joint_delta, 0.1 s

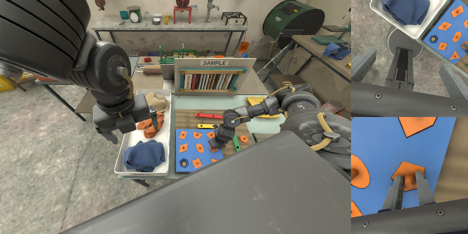R joints 56 60 -108 118 -52 -35 -40, 288 -371 53, 0 0 -100, -5 -100 0, 23. L joints 125 4 -87 128 -70 30 -139, 317 19 480, 0 0 -100, 0 -100 0, 110. Torso joints 903. Camera 118 -28 789, 54 -22 -81, -38 -93 0

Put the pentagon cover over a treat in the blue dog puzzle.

R501500500502498500502505
